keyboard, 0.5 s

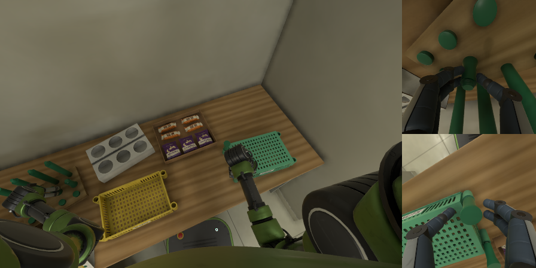R 192 871 283, -7 100 1, -100 -7 -2, 52, tips 0 -35 145, 12 34 146, -12 34 146. L -720 901 211, 2 94 34, -100 0 5, 18, tips 0 20 145, 12 -16 146, -12 -16 147. Base. Camera 973, 0 86 51, 100 0 0

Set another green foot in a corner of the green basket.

R> r1 thumb 0 -1 0 L> d20 r46 s6 k1 l3 x14
